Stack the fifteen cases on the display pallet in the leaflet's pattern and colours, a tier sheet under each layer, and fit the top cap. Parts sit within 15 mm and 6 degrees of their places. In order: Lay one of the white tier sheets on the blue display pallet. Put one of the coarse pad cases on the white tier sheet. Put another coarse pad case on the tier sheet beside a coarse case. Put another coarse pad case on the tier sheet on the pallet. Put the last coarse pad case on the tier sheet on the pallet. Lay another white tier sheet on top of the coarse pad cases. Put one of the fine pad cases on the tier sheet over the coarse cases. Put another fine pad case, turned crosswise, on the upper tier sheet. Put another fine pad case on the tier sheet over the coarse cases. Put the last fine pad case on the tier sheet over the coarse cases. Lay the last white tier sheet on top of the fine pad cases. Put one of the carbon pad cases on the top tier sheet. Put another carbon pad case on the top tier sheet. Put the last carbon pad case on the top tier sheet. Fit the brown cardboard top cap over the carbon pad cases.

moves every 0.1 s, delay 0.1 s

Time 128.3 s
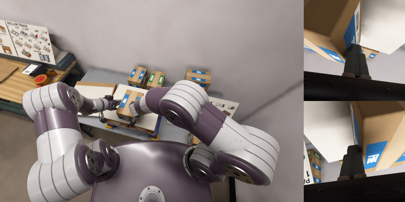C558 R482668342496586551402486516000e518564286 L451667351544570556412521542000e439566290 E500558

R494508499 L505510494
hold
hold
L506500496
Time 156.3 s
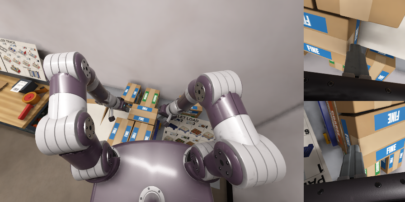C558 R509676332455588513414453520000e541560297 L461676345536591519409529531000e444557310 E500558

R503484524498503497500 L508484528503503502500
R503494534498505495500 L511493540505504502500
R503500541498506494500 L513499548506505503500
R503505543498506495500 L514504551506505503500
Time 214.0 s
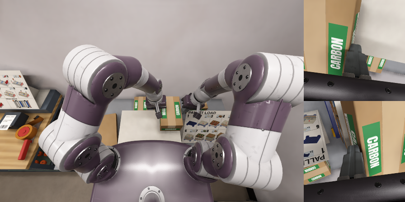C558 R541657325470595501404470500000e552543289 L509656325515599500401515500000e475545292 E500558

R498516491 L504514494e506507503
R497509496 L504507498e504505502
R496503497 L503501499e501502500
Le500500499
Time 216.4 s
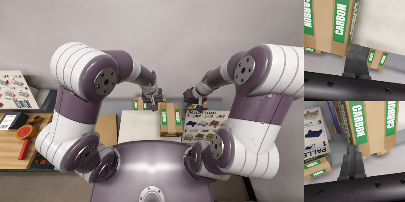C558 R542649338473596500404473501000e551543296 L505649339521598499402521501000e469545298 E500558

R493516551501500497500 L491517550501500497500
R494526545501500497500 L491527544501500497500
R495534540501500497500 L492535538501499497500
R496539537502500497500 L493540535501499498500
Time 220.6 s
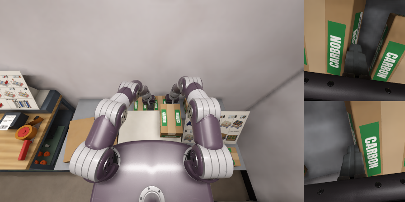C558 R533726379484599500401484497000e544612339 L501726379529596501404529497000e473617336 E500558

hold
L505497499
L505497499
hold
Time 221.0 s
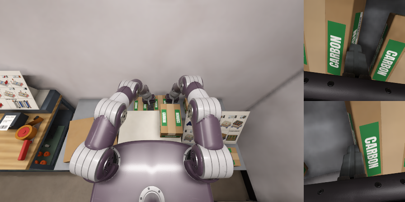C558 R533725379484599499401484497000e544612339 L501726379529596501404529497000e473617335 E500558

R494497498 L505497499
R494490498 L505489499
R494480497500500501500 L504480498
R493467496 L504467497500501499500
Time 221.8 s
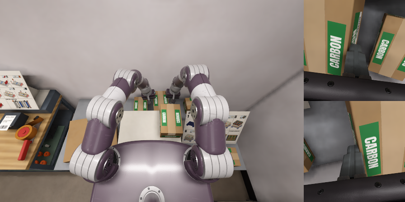C558 R532701376487599501401487497000e542588335 L500702376526597501403526498000e473592333 E500558

R491444493499501501500 L502443495499500500500
R491444493499501500500 L502443494500501500500
R491444492499500500500 L502443493500501500500
R491443491499500500500 L502443492499501500500
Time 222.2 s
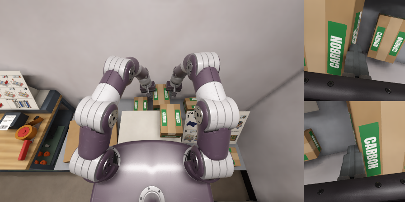C558 R531677373490600500400490498000e541569326 L499678374522597501403522498000e471573325 E500558

R491443491 L502443491499501501500
R490444491499500501500 L501443491500501501500
R490445490500500500500 L501444491500501501500
R489445488 L500445489499500501500
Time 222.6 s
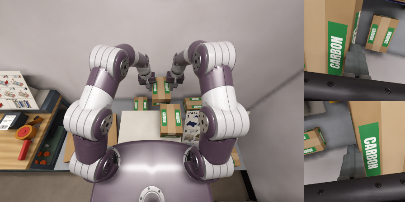C558 R529657371493600500400493499000e540558318 L497657371518598501402518499000e470561318 E500558

R488447486499501501500 L498446487499500501500
R484457478 L494455479499501503500
R480468470 L490467470500501504500
R475481460 L485480460500501504500
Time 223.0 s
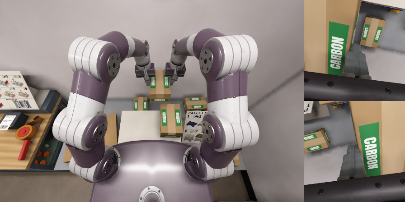C558 R525636361495600500400495500000e539544302 L492636362510599500401510500000e466547303 E500558

R471491452 L480489453500501503500
R469496449 L479495450499500501500
R470498450 L480497451
R473499456499501502500 L483498456499501499500
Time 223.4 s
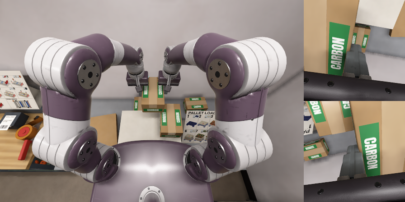C558 R515634341495600500400495500000e538538288 L482634342506600501400506500000e461539287 E500558

R476499461 L485499462
R478501465e500498487 L487501466e490489475
R479504468500500503500 L489504468
R483513474 L493513474
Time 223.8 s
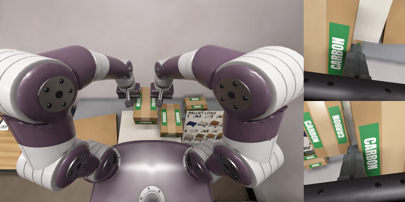C558 R507636326496600500400496501000e538537279 L475636327505600501400505501000e456535276 E500558

R487523482 L496523481
R490530492 L500530490
R493534498 L502534497
R495535502 L504535500
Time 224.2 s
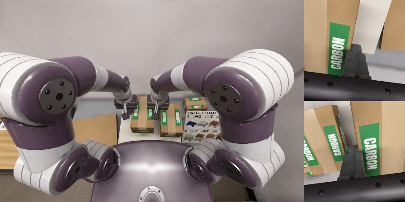C558 R505649321495600499400495501000e533540284 L472649322505600500400505501000e458538281 E500558

R496533502 L504533500
R496526501 L504526499
R496518500 L504518499
R496509500 L504509499
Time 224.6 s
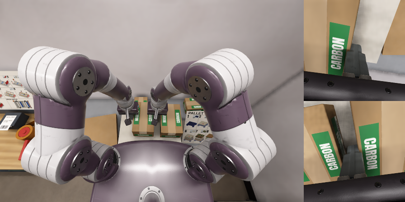C558 R505661321495600499400495501000e529545291 L473661322505600500400505501000e460543290 E500558

L504502499500500498500
hold
hold
R496499502501499502500 L504500499500499499500
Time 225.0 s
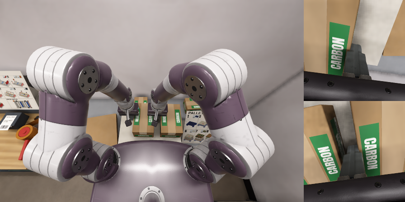C558 R505662321495600499400495501000e528546291 L473662322505600500400505501000e461544291 E500558

R497501503501498502500 L505501498499498498500
R497503502 L505503499499498498500
R496504501 L504504499
R498502501 L502502499
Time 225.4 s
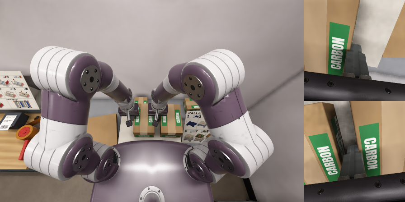C558 R505664321495600499400495499000e528547293 L473664322505600499400505499000e461545292 E500558

R500499501 L501499500
R502497501 L499497499
R503496500 L498497499
R503490499
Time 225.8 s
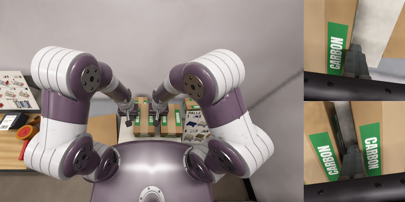C558 R506663322493600499400493499000e529546292 L472664322507600499400506499000e460544292 E500558

R502483499500500500500
R501477499
R501476499 L501500499
R505481499 L505500499
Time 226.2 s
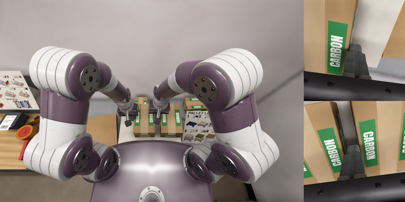C558 R507656322493600500400493499000e531543288 L472664322507600499400507499000e460544292 E500558

R510488499 L510499499
R512492500 L513499499
R513492500 L514499499
R512492500 L513499499
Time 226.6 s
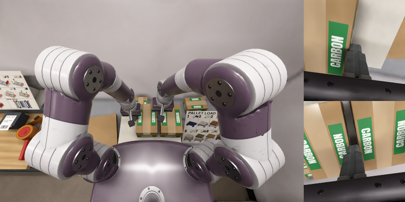C558 R511650322493600499400493499000e536540283 L477664322507600499400507499000e463545292 E500558

R510493499 L510499499
R506496499 L504499499
R502498499 L498496499
R501499500 L496489500
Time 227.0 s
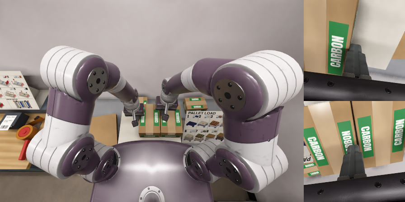C558 R514649322493600499400493499000e538539282 L479663322507600499400507499000e463544292 E500558

Re499497503 L498480500e496496493
R501497499 L499471499e491487477
R501495499 L499466499e490487472
R501494499 L499471499
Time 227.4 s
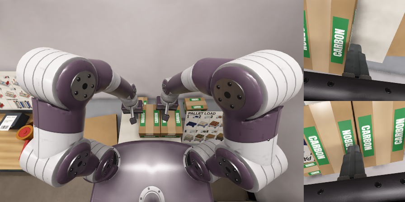C558 R515648322493600499400493499000e538539281 L478652322507600500400507499000e460540283 E500558

R500494499 L500479499
L500490500
L500497500
hold
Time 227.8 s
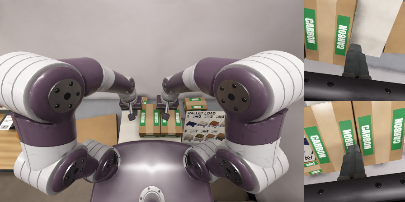C558 R515647322493600499400493499000e539538281 L478647322507600499400507499000e458538279 E500558

hold
hold
hold
B501500505
B500500518
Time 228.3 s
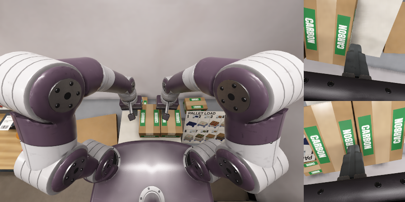C558 R515647322493600499400493499000e539538281 L478647322507600499400507499000e458538279 E500558

R500499500 B499500536
B498500551
B498501558
B499501559
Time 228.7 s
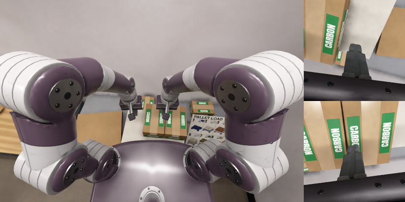C558 R515647322493600499400493499000e538538280 L478647322507600499400507499000e458538279 E500558

B499500552
B499500538
B499500520
hold
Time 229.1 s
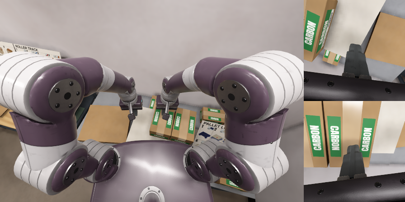C558 R515647322494600499400494499000e539538280 L478647322507600499400507499000e459538279 E500558

hold
hold
hold
R502501508500501500500e501506502 L502501509501501499500e500507502
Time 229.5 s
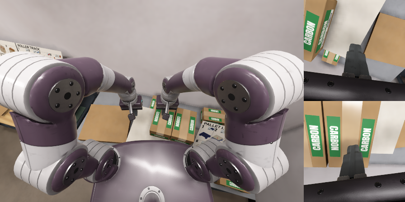C558 R515647322493600499400493499000e539538280 L478647322507600499400507499000e458538279 E500558

R505503518500502501500e500506511 L504503521502502498500e503507512
R509504530500504502500e499506522 L507504534504504496500
R512506540501505502500 L510506545506505495500
R514509545501506502500 L511509552506506495500
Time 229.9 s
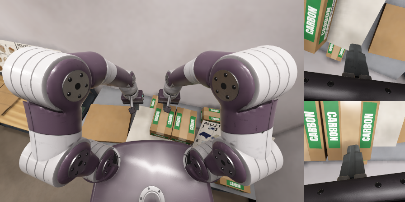C558 R518648334491600500400491504000e538541289 L481648336512599504401512505000e460541288 E500558

R514511546501506502500 L511511554506506494500
R513516545501505502500 L510516552506506494500
R512522542501505502500 L510523548506506494500
R511530538502505501500 L509530544506505494500
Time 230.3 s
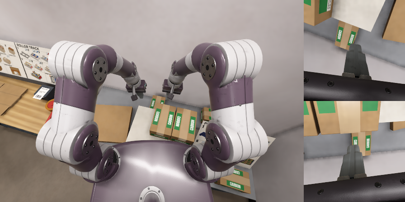C558 R523655353487599500402487512000e539549305 L485655358521597509403519515000e462550305 E500558

R510535535502505501500 L508535541506505494500
R509538533502505501500 L508538538505505495500
R509539532502505502500 L508539537505505495500
R508541530502504502500 L508541535505504495500
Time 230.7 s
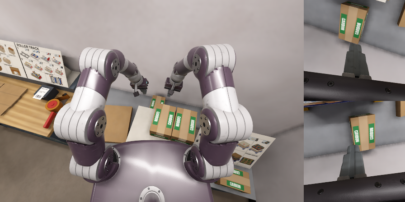C558 R527671368485599502403485519000e541563321 L489672375529595513406526524000e463567321 E500558

R508543527502504501500 L507543532505504495500
R506547521 L505547526504503496500
R505550516502502501500 L504550519503502497500
R503553510 L502552511503501498500e501548518
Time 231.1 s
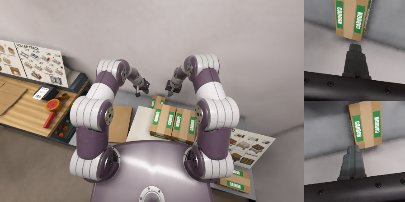C558 R530691378483599503404483523000e543581332 L492692387535593515409530530000e464588331 E500558

R501553505501501500500 L501553505
R500550500 L500550501
R500544499 L500545499501500500500
R500534498 L500534498
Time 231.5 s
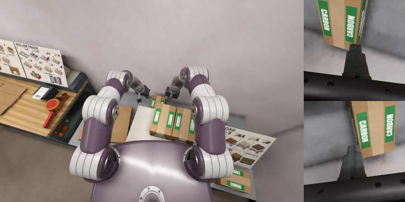C558 R531712380483599503404483524000e543599337 L492713389536592515410530531000e464606336 E500558

R500522499 L500522499
R499511498 L499510499
R499503498
hold
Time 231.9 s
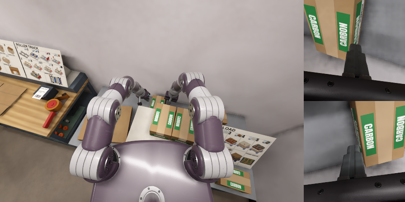C558 R530719379483599504404483524000e542605338 L492719389536592516410530531000e464612336 E500558

hold
hold
hold
R500508498 L500508499
R500518498 L499517499
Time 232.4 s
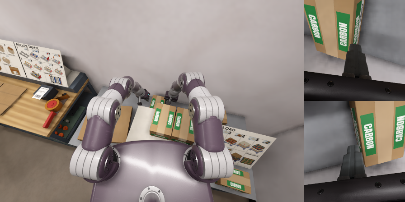C558 R530720380483599504404483524000e542606338 L492720389536592516410530531000e464614336 E500558

R500526498 L499524500
R500528498 L499528500
R500525498 L499525499
R499519499 L500519498
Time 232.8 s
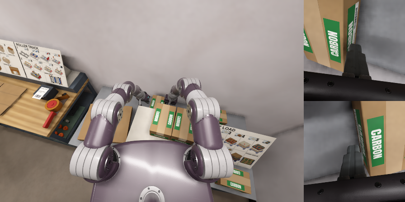C558 R530732379483599504404483524000e542617338 L491732389536592516410530531000e464625336 E500558

R494510500 L505510497
R489502501 L510503496
R488499502 L512499496
R489498502 L511498495
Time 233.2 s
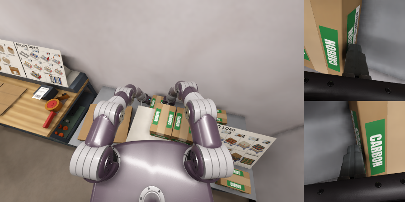C558 R527735380484599504404483523000e540621338 L495735389536592516410530531000e466628335 E500558

R493494501 L507494497
R494489501 L506489498
R495482501 L505483497
R495478501 L505479496
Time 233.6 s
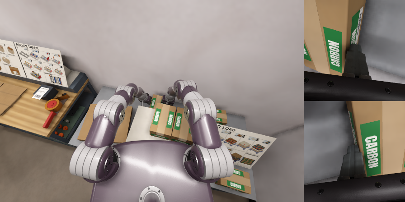C558 R526731380485599504404484524000e539617338 L495731388534592517409528530000e467623335 E500558

R495479501 L505480497
R495484501 L505485497
R495491501 L505492498
L505497498
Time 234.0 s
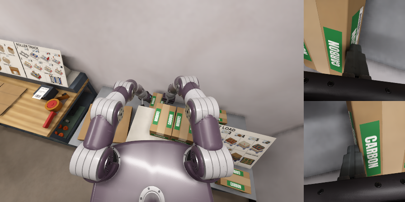C558 R526725380485599504404485524000e539611338 L495725389534592517409528530000e467617336 E500558

hold
R495497501
R495496501 L505497497
R495489501 L505490497
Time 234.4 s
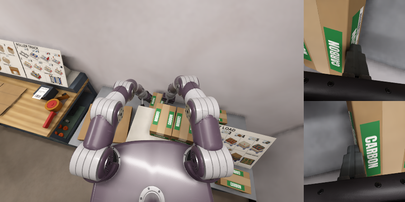C558 R526725380485599504404485524000e539611338 L495725388534592517409528530000e467617336 E500558

R495479501 L505481497
R495466502 L505468497
R495455502 L505457497
R495447501 L505449497
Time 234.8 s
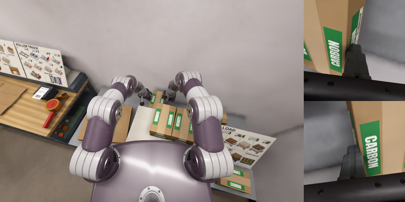C558 R526712380485599504404485524000e539599336 L495712388534593517409528530000e467605335 E500558

R494444500 L505445497
R493443499 L504444496
R492443497 L503444494
R491442495 L502444492499501497500
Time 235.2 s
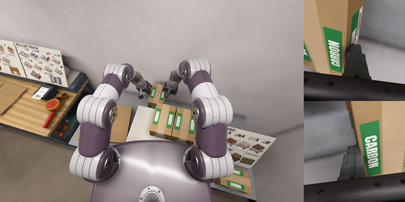C558 R526688379486599505404485523000e539579331 L495688387534593517409528530000e466584331 E500558

R490442493 L501444491
R490443492 L501444490499501497500
R489443492499499502500 L501444490
R489443492 L501445489499501497500
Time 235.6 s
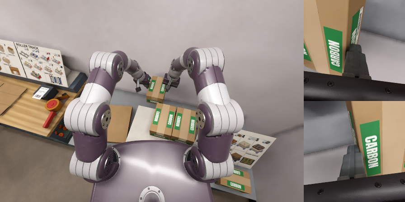C558 R524665376486599504404485523000e539562321 L493665384535592517409529530000e463567322 E500558

R489443492499500502500 L500445489
R488445490 L500446488499501497500
R487447487 L498448485499501496500
R482457479499500501500 L493458477499502496500
